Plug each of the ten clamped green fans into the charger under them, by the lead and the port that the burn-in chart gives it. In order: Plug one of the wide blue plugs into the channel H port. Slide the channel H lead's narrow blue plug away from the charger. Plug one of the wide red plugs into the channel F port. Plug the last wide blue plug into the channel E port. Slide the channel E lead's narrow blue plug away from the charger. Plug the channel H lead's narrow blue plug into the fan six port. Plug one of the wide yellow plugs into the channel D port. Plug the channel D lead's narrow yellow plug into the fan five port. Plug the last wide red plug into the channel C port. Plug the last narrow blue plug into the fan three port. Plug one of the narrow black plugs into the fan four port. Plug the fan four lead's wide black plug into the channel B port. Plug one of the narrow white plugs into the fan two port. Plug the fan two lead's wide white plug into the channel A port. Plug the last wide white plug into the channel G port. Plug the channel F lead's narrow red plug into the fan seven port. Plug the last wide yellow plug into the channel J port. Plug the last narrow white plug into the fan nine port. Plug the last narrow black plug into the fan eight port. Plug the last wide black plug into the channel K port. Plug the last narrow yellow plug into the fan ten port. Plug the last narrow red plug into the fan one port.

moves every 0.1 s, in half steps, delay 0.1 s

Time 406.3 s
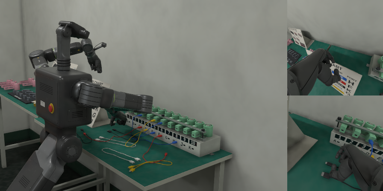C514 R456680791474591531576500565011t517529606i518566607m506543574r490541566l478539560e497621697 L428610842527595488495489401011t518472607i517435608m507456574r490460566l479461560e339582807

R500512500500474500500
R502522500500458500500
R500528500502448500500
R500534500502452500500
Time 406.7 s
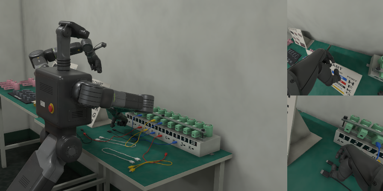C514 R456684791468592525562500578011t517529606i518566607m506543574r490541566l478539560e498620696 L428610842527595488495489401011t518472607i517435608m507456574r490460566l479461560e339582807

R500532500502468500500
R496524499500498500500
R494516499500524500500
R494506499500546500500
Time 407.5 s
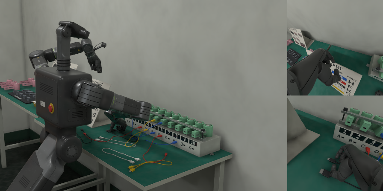C514 R455690792472591530574500568011t517529606i518566607m506543574r490541566l478539560e494629696 L428610842527595488495489401011t518472607i517435608m507456574r490460566l479461560e339582807

hold
hold
hold
hold
Rt500505500i500496500
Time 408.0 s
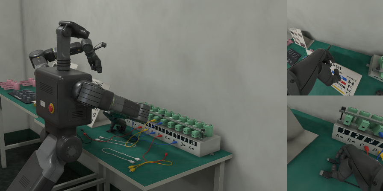C514 R455690792473591531576500565011t517528606i518566607m506543574r490541566l478539560e492631696 L428610842527595488495489401011t518472607i517435608m507456574r490460566l479461560e339582807

hold
Ri500496500
Ri500496500
Ri500496500
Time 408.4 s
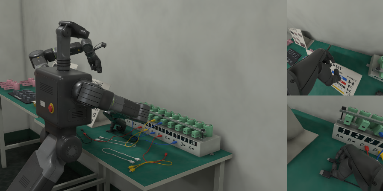C514 R455691792473591530575500566005t517533606i518562607m506543574r490541566l478539560e492631696 L428610842527595488495489401011t518472607i517435608m507456574r490460566l479461560e339582807

Rt500501500i500496500
Rt500502500i500495500
Rt500499500i500499500
Rt501502498i501498498m500500499r500500499l501500499
Rt501505497i501496497m500500497r500500497l501500497
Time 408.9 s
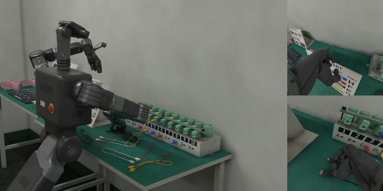C514 R455691792473591531575500566002t517534607i518558608m506543574r490541566l478539560e492632696 L428610842527595488495489401011t518472607i517435608m507456574r490460566l479461560e339582807

Rt501506497i501495497
Rm500500497r500500497l501500497
Rt501506498i501494498m500500497r500500497l501500497
Rm500500497
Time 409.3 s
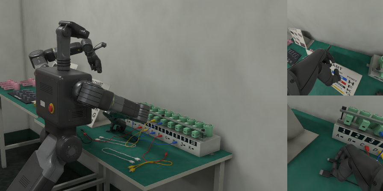C514 R455691792473591531575500566001t518534605i519558607m507543571r490540563l479539557e492632696 L428610842527595488495489401011t518472607i517435608m507456574r490460566l479461560e339582807

Ri501493497m500500497r500500497l500500498
Rt500507497m500500497r500501497l500500498
hold
Rt500505498i501495498m500500497r500501497l500501498
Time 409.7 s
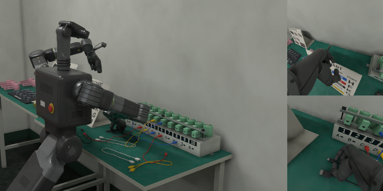C514 R455691792473591531575500566001t518534606i518558608m507543567r490540559l479539554e492632696 L428610842527595488495489401011t518472607i517435608m507456574r490460566l479461560e339582807

R500496498t500504499i501496498
R500490498m500501498r500501499l500501499e498508498
R500482498l500501500
R499474496m500501500
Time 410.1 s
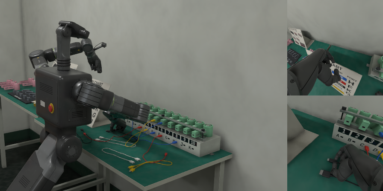C514 R455690792473591531575500566001t517534606i519558608m507544564r490541557l478540552e492632695 L428610842527595488495489401011t518472607i517435608m507456574r490460566l479461560e339582807

R500462498
R500456498
R500456498
R498464498
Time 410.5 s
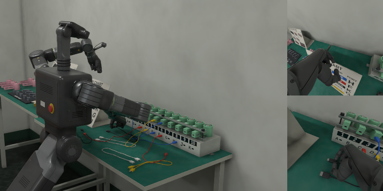C514 R455684792473591531576500566002t517534606i519558608m507545564r490542557l478541552e494630696 L428610842527595488495489401011t518472607i517435608m507456574r490460566l479461560e339582807

R500478498
hold
hold
hold
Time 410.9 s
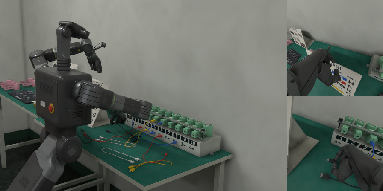C514 R455680792473591531575500566002t517534606i519558608m507545564r490542557l478541552e495627696 L428610842527595488495489401011t518472607i517435608m507456574r490460566l479461560e339582807

Re501488506
R498498498e505458515
Re507432526
Re504418531
Re498420530
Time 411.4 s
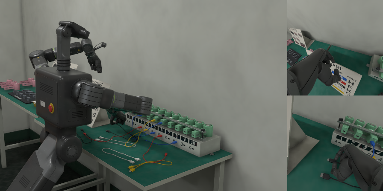C514 R455680792473591531575500566002t517534606i519558608m507545564r490542557l478541552e496621698 L428609842527595488495489401011t518472607i517435608m507456574r490460566l479461560e339582807

Re490418533
Re484422531
Re483442525
Rt501504498
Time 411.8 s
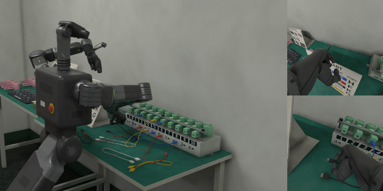C514 R455680792473591531576500566002t517534606i519558608m507545564r490542557l478541552e495605704 L428610842527595488495489401011t518472607i517435608m507456574r490460566l479461560e339582807

hold
hold
R505474495500504500500e507500493
R508450491500510500500e515500487
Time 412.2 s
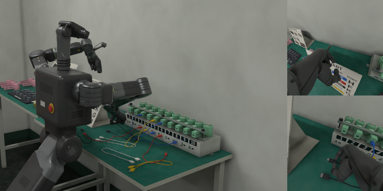C514 R455680792473591531575500566002t518534606i519558608m507545564r490542557l478541552e494602705 L428610842527595488495489401011t518472607i517435608m507456574r490460566l479461560e339582807

R517418485502520500500e523504478
R524398480502530500500e523512476
R534388474502542500500t501505498i501494497m500500499r499501499l500501499e518504481
R538392471502550500500t501506498e507490493
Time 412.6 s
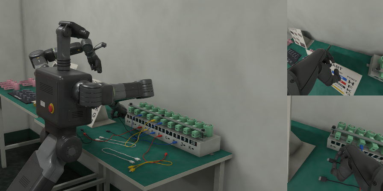C514 R458667790477591534583500556002t518534606i519558608m507545564r490542557l478541552e498602701 L428610842527595488495489401011t518472607i517435608m507456574r490460566l479461560e339582807

R541410467502556498500t501506497i501493496e497486504
R545432466502560498500t501507497
R546456464502564500500
R547474466502564500500e484482517
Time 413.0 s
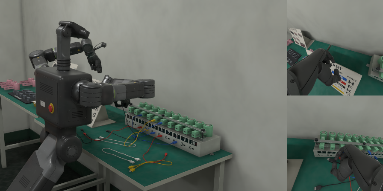C514 R466649785491590542597499523002t518534606i518558608m507545563r489543556l478542551e499600700 L428610842527595488495489401011t518472607i517435608m507456574r490460566l479461560e339582807

R545486466502564498500
R548494465500564498500
R548500465500564498500
R548502465500564498500e485496515
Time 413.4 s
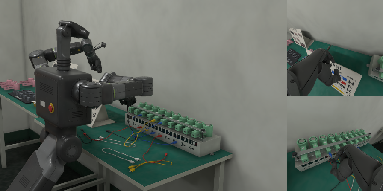C514 R476646779509590543598499481002t518534606i518558608m507545563r489543556l478542551e497599703 L428610842527595488495489401011t518472607i517435608m507456574r490460566l479461560e339582807

R545508466502562498500e485492515
R547516466503562496500t500506497e482486517
R545538468500560498500t500505498i501494497e480498519
R543558470500556498500t501503499i501496498e480516517
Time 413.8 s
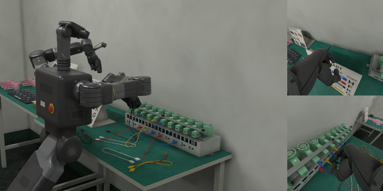C514 R486648772527589536582499442002t518534606i518558608m507545563r489543556l478542551e494598705 L428610842527595488495489401011t518472607i517435608m507456574r490460566l479461560e339582807

R537568479500544498500m500500501r500500501l501499501e483538513
R531564490500528498500m500500502
R526550501500516500500t500503499
R525534507500508500500r500499501l500500501e487530506
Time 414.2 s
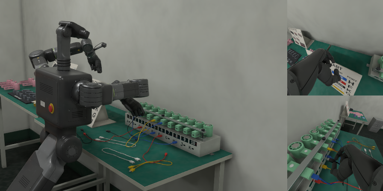C514 R494660768538589526560498420002t518534606i519558608m507545564r490543557l478541552e491603707 L428610842527595488495489401011t518472607i517435608m507456574r490460566l479461560e339582807

R518518510e489526504
R513512507e491522502
Re496512501
R502500498
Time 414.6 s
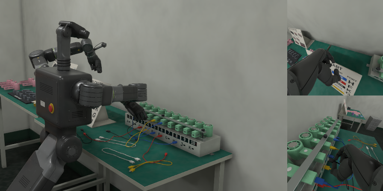C514 R498665770539589525557498418002t518534607i519558608m507545565r490542558l478541553e489608708 L428610842527595488495489401011t518472607i517435608m507456574r490460566l479461560e339582807

R501498496
hold
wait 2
R500496498502498500500
R500496500504494503500
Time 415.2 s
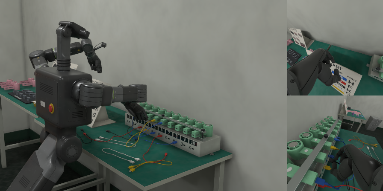C514 R499665770539589525558498418002t518534607i519558608m507545565r490542558l478541553e490609708 L428610842527595488495489401011t518472607i517435608m507456574r490460566l479461560e339582807

R502496500504492503500
R502496500502492502500
R500496498502494502500
hold
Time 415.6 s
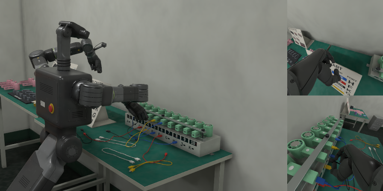C514 R499665771536589528561500421002t518534607i519558608m507545565r490542558l478541553e491608706 L428610842527595488495489401011t518472607i517435608m507456574r490460566l479461560e339582807

hold
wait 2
R500498498498500500500
R502498500498502502500
R504498501
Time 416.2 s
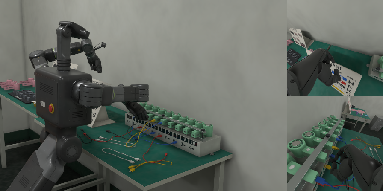C514 R499665771535589528562500422002t518534607i519558608m507545565r490542558l478541553e492608706 L428610842527595488495489401011t518472607i517435608m507456574r490460566l479461560e339582807

R504498501
R504498501
hold
R502496498
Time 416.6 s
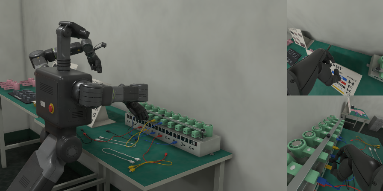C514 R500665771535590527561500421002t518534607i519558608m507545565r490542558l478541553e491608707 L428610842527595488495489401011t518472607i517435608m507456574r490460566l479461560e339582807

hold
R502498498
hold
hold
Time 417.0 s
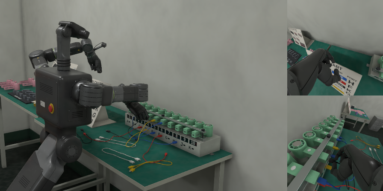C514 R500665772535590527561500421002t518534606i519558608m507545565r490542558l478541553e491608707 L428610842527595488495489401011t518472607i517435608m507456574r490460566l479461560e339582807

Rt501505498i501494497m500500501
Rt501509496i502490495l501500500
R502498500t501512494i502488493m500500499r500501499l501500499
Rt501514493i502486492m500500498r500501498
R504498501t502515492i503485490
R506498501500502500500i503485490m500500498l500501499
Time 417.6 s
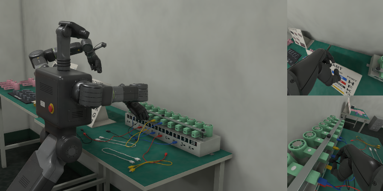C514 R500665772535590527561500421002t517534606i519557608m507545565r490542557l478541552e491608707 L428610842527595488495489401011t518472607i517435608m507456574r490460566l479461560e339582807

R507498504500504500500
R507498504r500501499
hold
hold
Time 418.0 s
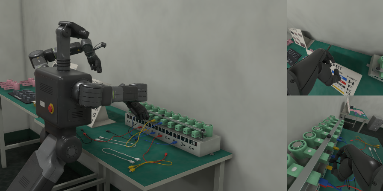C514 R501665772535590527560500420001t516535606i519558608m507545563r490543556l478542551e490608707 L428610842527595488495489401011t518472607i517435608m507456574r490460566l479461560e339582807

hold
hold
hold
hold
hold
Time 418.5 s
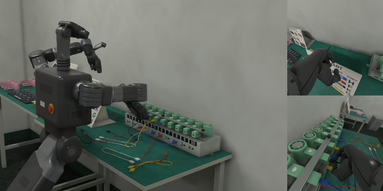C514 R501665772535590527560500420001t516535606i519558608m507545563r490543556l478542551e490608707 L428610842527595488495489401011t518472607i517435608m507456574r490460566l479461560e339582807

R504500503500502500500t504517491i503483488
Rt505520488i504480485
Rt505521487i504479484
hold
